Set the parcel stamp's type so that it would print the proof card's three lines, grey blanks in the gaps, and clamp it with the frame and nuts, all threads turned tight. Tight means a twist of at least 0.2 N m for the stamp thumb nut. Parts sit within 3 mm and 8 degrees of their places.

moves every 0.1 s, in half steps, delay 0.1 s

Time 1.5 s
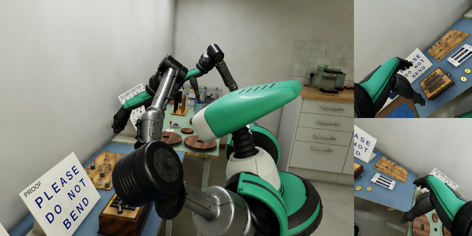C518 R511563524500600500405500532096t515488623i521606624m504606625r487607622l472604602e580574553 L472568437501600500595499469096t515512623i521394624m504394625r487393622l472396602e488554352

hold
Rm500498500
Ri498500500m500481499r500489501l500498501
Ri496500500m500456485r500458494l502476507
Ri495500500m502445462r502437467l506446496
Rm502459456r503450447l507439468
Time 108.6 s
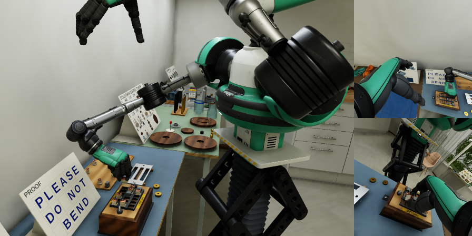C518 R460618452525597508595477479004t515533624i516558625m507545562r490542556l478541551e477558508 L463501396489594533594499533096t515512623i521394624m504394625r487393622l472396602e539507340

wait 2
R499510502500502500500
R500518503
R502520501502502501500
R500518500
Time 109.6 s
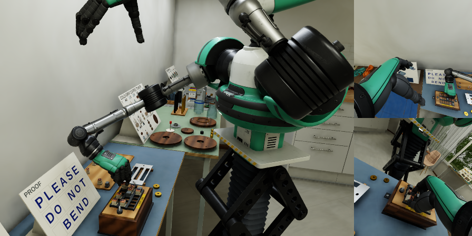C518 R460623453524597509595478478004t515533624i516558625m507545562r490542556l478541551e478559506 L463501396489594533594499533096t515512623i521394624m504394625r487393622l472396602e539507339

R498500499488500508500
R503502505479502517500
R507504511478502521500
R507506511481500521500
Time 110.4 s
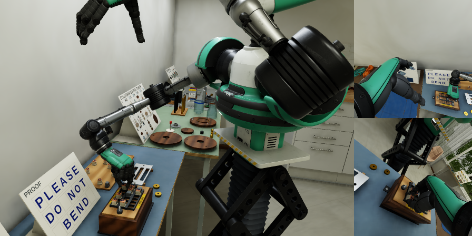C518 R461625453509599489598489481003t516534624i516559625m507545562r490542556l478541551e481561522 L463501396489594533594499533096t515512623i521394624m504394625r487393622l472396602e539507340

hold
hold
Rt501505499i500495499
Rt501500500i500499500
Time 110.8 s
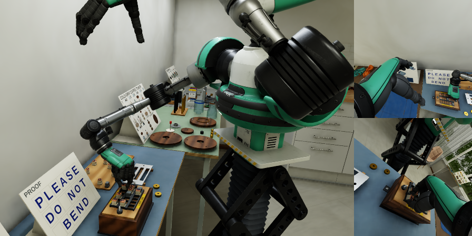C518 R461625454509599488598489481003t516534624i516559625m507545562r490542556l478541551e481561522 L463501396489594533594499533096t515512623i521394624m504394625r487393622l472396602e539507339

Rt500499500i500501500
Rt500498500i500501500
Ri500501500
hold
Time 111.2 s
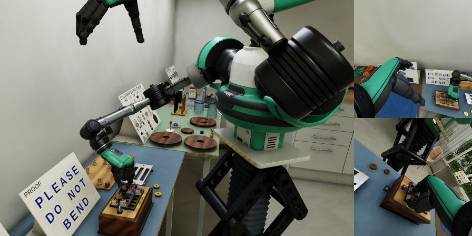C518 R461625454509599488598489481006t516532624i516560625m507545562r490542556l478541551e481561522 L463501396489594533594499533096t515512623i521394624m504394625r487393622l472396602e539507340

hold
Ri500501500
R500500500i500501499
hold
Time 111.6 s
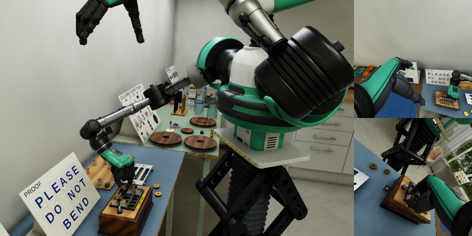C518 R460625454509599489598489481007t516531624i516561625m507545562r490542556l478541551e481561522 L463501396489594533594499533096t515512623i521394624m504394625r487393622l472396602e539507340

R497500500i500502500
hold
R497498500
R497496500
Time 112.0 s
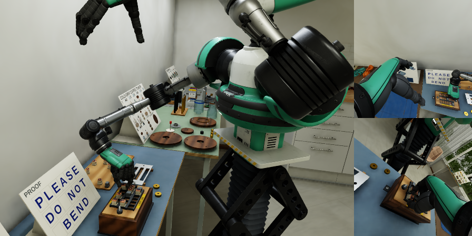C518 R460625454509599489598489481007t516531624i516562625m507545562r490542556l478541551e481561522 L463501396489594533594499533096t515512623i521394624m504394625r487393622l472396602e539507340

R497490500
R500480500i500499500
R497470510500504500500
R489464527503512500500m500499503r500499502l500499502
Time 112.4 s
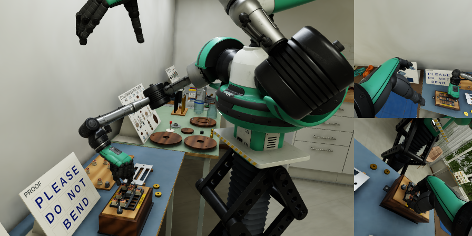C518 R460623454509599488598489481008t516531624i516563625m507545562r490542556l478541551e481560522 L463501396490594533594499533096t515512623i521394624m504394625r487393622l472396602e539507340

R479472552506522499500t499499500i499501500m500499506r500499504l501497503e504478549
R469486578507534498500m500499508l501498505e512476566
R462500595508540499500t500498500r500499506
R462514600510542500500i500501500m500500502
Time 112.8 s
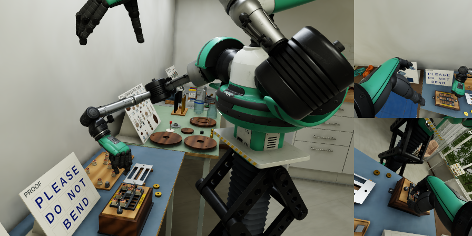C518 R455617464507599491593490465008t515531624i516563625m507543568r490541560l479539554e482556532 L463501396489594533594499533096t515512623i521394624m504394625r487393622l472396602e539507339

R461528597510542500500m500500502r500500504l500500502
R462542593510542500500m500500502r500500502l500500502
R464550587509542502500r500500502
R468554579508540503500m500500502l501500502
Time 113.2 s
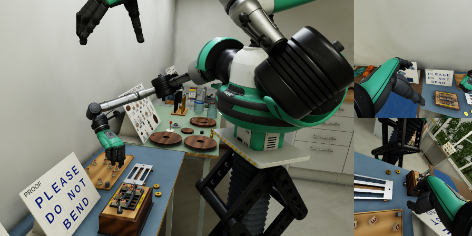C518 R446625488505600497575494434010t515529624i516564625m507543572r490540565l478539558e489554546 L463501396489594533594499533096t515512623i521394624m504394625r487393622l472396602e539507340

R472550567506534502500m500500502
R478542554506528502500
R484530539505520504500
R490516525503510502500
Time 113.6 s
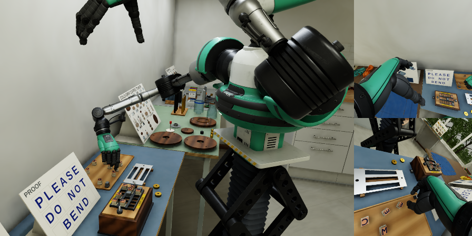C518 R441634500503600500558498419010t515529624i516564625m507543574r490540566l479539560e492555548 L463501396489594533594499533096t515512623i521394624m504394625r487393622l472396602e539507340

R494508513502504501500
R498504503
R499502502
hold
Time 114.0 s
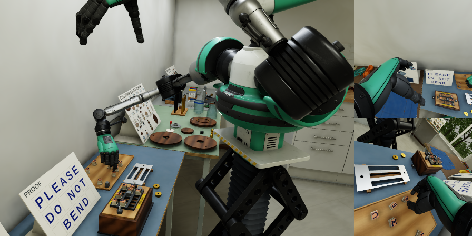C518 R439636504502600501554500416010t515529624i516564625m507543574r490540566l479539560e492555548 L463501396489594533594499533096t515512623i521394624m504394625r487393622l472396602e539507340

hold
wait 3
R504508501
R506516502500498500500
R506522502e495504493
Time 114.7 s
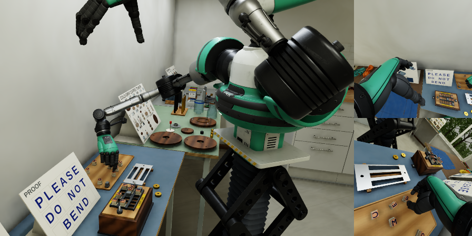C518 R440637504502600501554500416010t515529624i516564625m507543574r490540566l479539560e492556548 L463501396489594533594499533096t515512623i521394624m504394625r487393622l472396602e539507340

R503522500500498500500
R500518500
R500514500t500501500i500499500
Rt500503500i500497500
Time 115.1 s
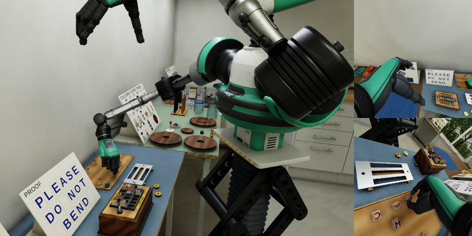C518 R440642504502600501555500417010t515529624i516564625m507543574r490540566l479539560e492557546 L463501396489594533594499533096t515512623i521394624m504394625r487393622l472396602e539507340

R502502501
Rt500503500i500496500
Rt500503500i500496500
Ri500496500
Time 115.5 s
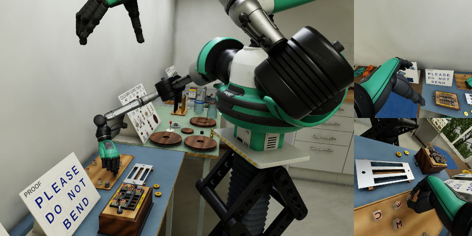C518 R440643505502600502555500417005t515532624i516562625m507543574r490540566l479539560e492557546 L463501396489594533594499533096t515512623i521394624m504394625r487393622l472396602e539507340

Rt499500500i500499500
Rt500504498i501495498m500500499r500500499l500500499
Rt501509497i502491497m500500497r500500497l500500497
Rt501511497i501491497l501500497
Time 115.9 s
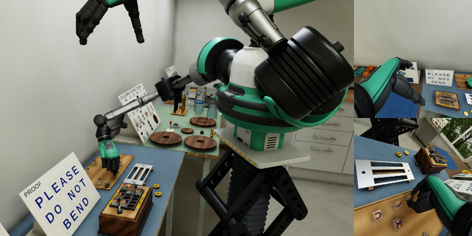C518 R440643505502600502555500417004t515533624i516559625m507543573r490540566l479539559e492557546 L463501396489594533594499533096t515512623i521394624m504394625r487393622l472396602e539507340

R500496500i501491497m500500497r500500497
R500484500m500500497r500500497l501501497
R501468498498502499500m500500497
R502450491497520498500m500500497r500500497l500500498
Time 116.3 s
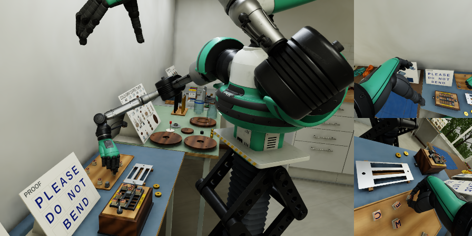C518 R440641505502600501555500417003t515534624i516559625m507543569r490540562l479540555e492557547 L463501396490594533594499533096t515512623i521394624m504394625r487393622l472396602e539507340

R505440484495540496500m500500497r500501497l500500498
R512442466494558495500
R517450450492570494500m500500497r500501497l500501498
R519456441492576491500e535456549
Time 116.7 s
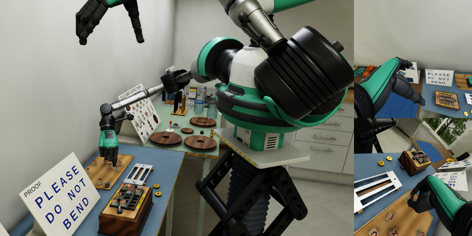C518 R443628497505600497518496402003t515534624i516559625m507544566r490541558l479540553e499549559 L463501396490594533594499533096t515512623i521394624m504394625r487393622l472396602e539507340

R520460439492576488500e527452540
R519466441494572488500m500501498r500501499l500501499
R519470444494568488500
R518474445494562488500
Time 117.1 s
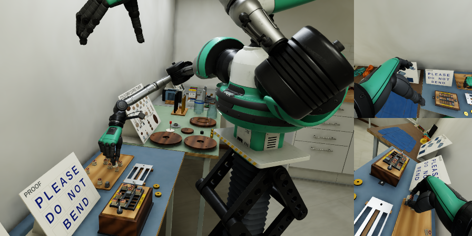C518 R446621486509599491470494405003t515534624i516559625m507544563r490541557l478541551e503542564 L463501396490594533594499533096t515512623i521394624m504394625r487393622l472396602e539507340

R517480450496556489500r499502499
R517482452496552489500
R517486450497552488500e504524495
R518490448497554485500e506550487
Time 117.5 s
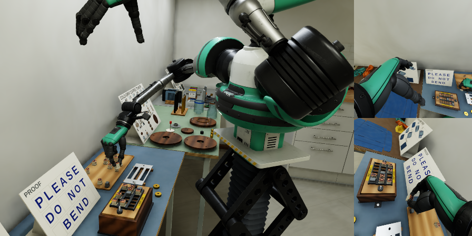C518 R450617475511598484434495425003t515534624i516559625m507545563r490543556l478541551e504539566 L463501396490594533594499533096t515512623i521394624m504394625r487393622l472396602e539507339

R517494447498560483500e503564477
R517496440499566482500
R518496432501572480500
R519500431502572478500
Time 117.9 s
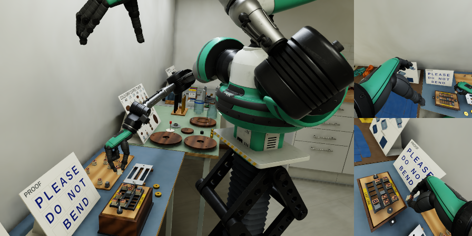C518 R454615462515596477408505462003t515534624i516559625m507545563r489543556l478541551e504552561 L463501396489594533594499533096t515512623i521394624m504394625r487393622l472396602e539507340

R518502435502566478500
R517506447501554480500
R514510460502540484500
R510514475502524491500
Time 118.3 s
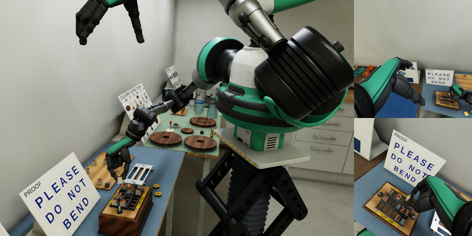C518 R458616448517594471403520509003t515534624i516559625m507545563r489543556l478541551e502572541 L463501396490594533594499533096t515512623i521394624m504394625r487393622l472396602e539507340

R504514488501512496500
R501510496
hold
R500500500500500500500
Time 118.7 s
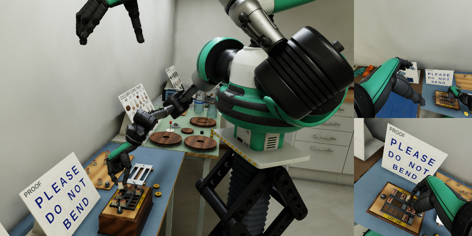C518 R459618446517594470404522515003t515534624i516559625m507545563r489543556l478541551e502574538 L463501396489594533594499533096t515512623i521394624m504394625r487393622l472396602e539507340

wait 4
R500508500501504498500
R501518498501508498500t502510497
R501520498
R498518499
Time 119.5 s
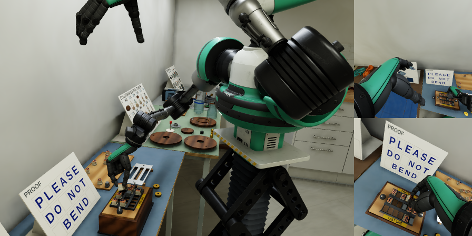C518 R459620446517594470404523518003t515534624i516559625m507545563r489543556l478541551e503575537 L463501396489594533594499533096t515512623i521394624m504394625r487393622l472396602e539507340

R500514500
R500510500
R498506503
R498502506503500500500
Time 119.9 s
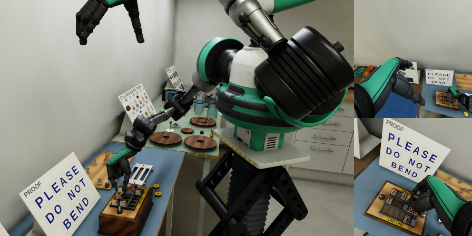C518 R458623446517594470404523518003t516534624i516559625m507545563r489543556l478541551e503576537 L463501396489594533594499533096t515512623i521394624m504394625r487393622l472396602e539507340

R499502502515500504500
R502502494525500507500
R503504490527500508500
R504504488525498507500
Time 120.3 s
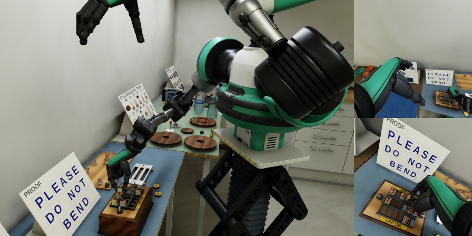C518 R458624446514597479404518520003t516534624i516559625m507545563r489543556l478541551e502577533 L463501396489594533594499533096t515512623i521394624m504394625r487393622l472396602e539507340

R502504491518498504500
R499504494510500500500
R501504498506500499500
Re492496497
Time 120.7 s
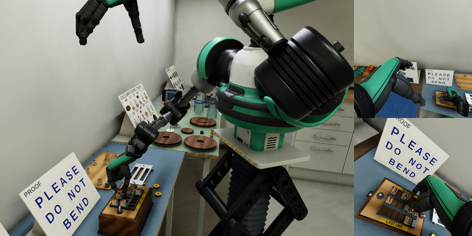C518 R459625445511599493403513522003t515534624i516559625m507545563r489543556l478541551e499578526 L463501396489594533594499533096t515512623i521394624m504394625r487393622l472396602e539507340

hold
hold
Rt501508498i501493498
Rt500503499i500498499
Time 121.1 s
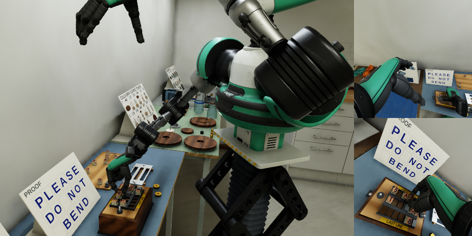C518 R459625445511599494403512521003t516534624i516559625m507545563r489543556l478541551e498578526 L463501396489594533594499533096t515512623i521394624m504394625r487393622l472396602e539507340

Rt500499500i500501500
Rt500499500i500501500
Rt500498500i500502500
hold
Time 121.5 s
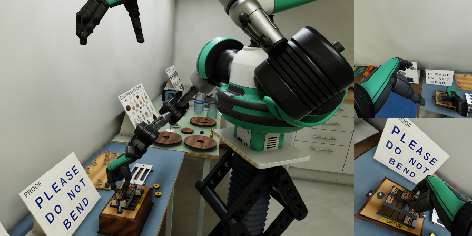C518 R459625445511599494403512521005t515532624i516560625m507545563r489543556l478541551e498578526 L463501396489594533594499533096t515512623i521394624m504394625r487393622l472396602e539507340

R500500500
R497500500t500498500
hold
R497500500t500498500
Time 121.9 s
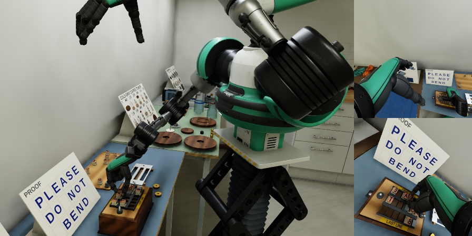C518 R458625445511599494403513521007t515531624i516562625m507545563r489543556l478541551e498578526 L463501396489594533594499533096t515512623i521394624m504394625r487393622l472396602e539507340

R497498500
hold
R497494500
R500484500t501501500
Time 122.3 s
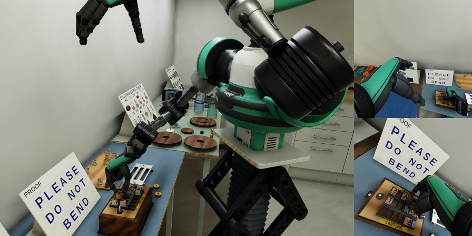C518 R458625445511599494403513521009t515529624i516562625m507545563r489543556l478541551e498578526 L463501396489594533594499533096t515512623i521394624m504394625r487393622l472396602e539507340

R498474503
R489468520t500501500m500500501r500499501l500500501
R479466542502500501500i500502500m500500504r500498504l500500503
R463478573503502502500m500499504r500499503l500499503
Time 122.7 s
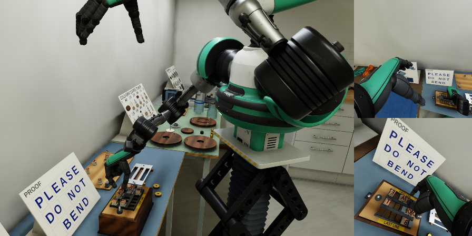C518 R457620447511599494403512521008t516530624i516562625m507545563r490543556l478541551e497576527 L463501396489594533594499533096t515512623i521394624m504394625r487393622l472396602e539507340

R450492595503502502500t499499501m499499507r500499506l501498505
R441502609502502504500m499500505l501499503e511452583
R439508612502502504500i499501500m499501504r500500504l500500503e512446581
R440518611502502504500m500500502r500500502l500500502e516450569
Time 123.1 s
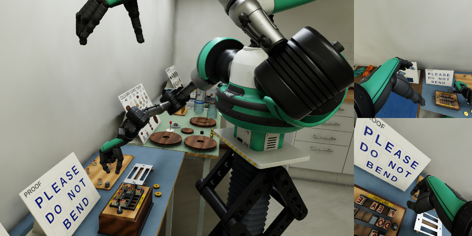C518 R447618466509599495403510523010t515529624i516564625m506543570r490541562l478540556e499569542 L463501396489594533594499533096t515512623i521394624m504394625r487393622l472396602e539507340

R440526608503502505500m500500502r500500502e518454558
R441532606503502505500m500500502l501500501
R442536608502502504500m500500502l501500501
R442536608503502505500m500500502r500499501
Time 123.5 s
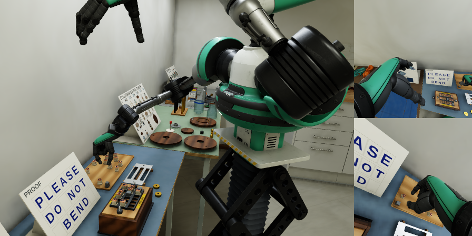C518 R432624492506600497403506524011t515529625i515565625m506544573r490541565l478540558e503557557 L463501396489594533594499533096t515512623i521394624m504394625r487393622l472396602e539507339

R442536608503502505500
R445534602503502505500l500499501
R449532593
R459526577502502504500
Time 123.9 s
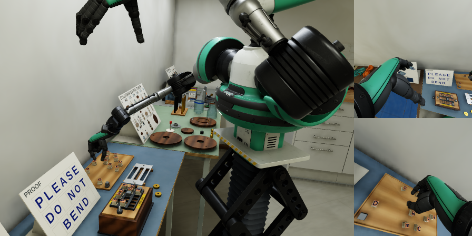C518 R420632515503600500403503526010t515529625i515565625m506543574r490540566l478539559e505554560 L463501396489594533594499533096t515512623i521394624m504394625r487393622l472396602e539507339

R468520559
R480512538
R488506521500500503500
R494502511
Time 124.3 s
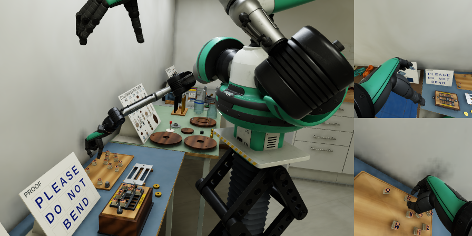C518 R414636526502600500403502526010t515529625i515565625m506543574r490540566l478539560e505554560 L463501396489594533594499533096t515512623i521394624m504394625r487393622l472396602e539507339

R498502503
R500500500
R500500500
hold
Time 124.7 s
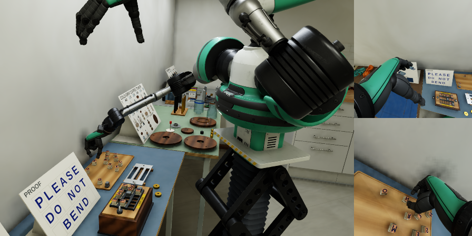C518 R413637528501600500403501526010t515529625i515565625m506543574r490540566l478539560e505554560 L463501396489594533594499533096t515512623i521394624m504394625r487393622l472396602e539507339

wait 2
R500508497502502501500
R499516494
R501522496503502500500
R500522497
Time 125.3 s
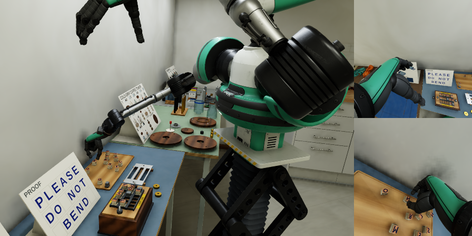C518 R413639527501600501404500527010t515529625i515565625m506543574r490540566l478539560e504556558 L463501396489594533594499533096t515512623i521394624m504394625r487393622l472396602e539507339

R498518499e495506493
R500514500t500504500i500499501
Rt500506500i500496501
Rt500506500
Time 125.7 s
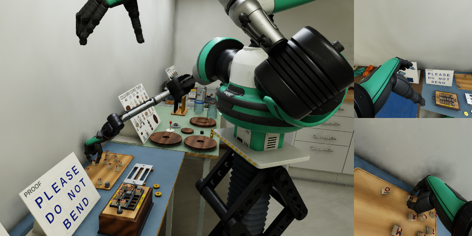C518 R413643527501600502404500527010t515530625i515565625m506543574r490540566l478539560e504557557 L463501396490594533594499533096t515512623i521394624m504394625r487393622l472396602e539507340

Rt500506500i501493500
Rt500504500
Rt500505498i501493498
Rt501509496i502490496m500500497r500500498l501501498
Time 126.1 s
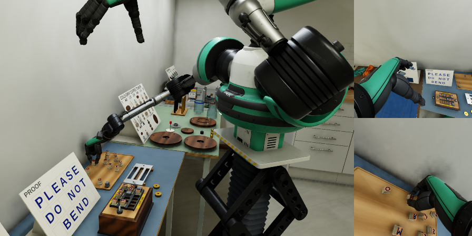C518 R413643527501600502404500527003t515534625i515561627m506544574r490540566l478539560e504558557 L463501396489594533594499533096t515512623i521394624m504394625r487393622l472396602e539507340

Rt502513495i502487495r500500497
R500498500i502488496m500500497l501501497
R500486500m500500497r500500497
R501470498t501512496m500500497r500500497l501500498
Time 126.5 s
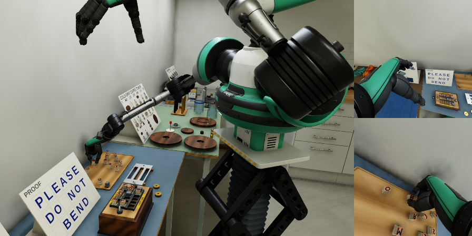C518 R413643527501600502404501527002t515535624i516560626m506544571r490540563l479540557e504558557 L463501396490594533594499533096t515512623i521394624m504394625r487393622l472396602e539507340

R509450489498500503500m500500497l500500498
R517438475496500505500m500500497r500500497l500500498
R536444445493498505500
R553456417492496507500m500500497r500501497l500501498
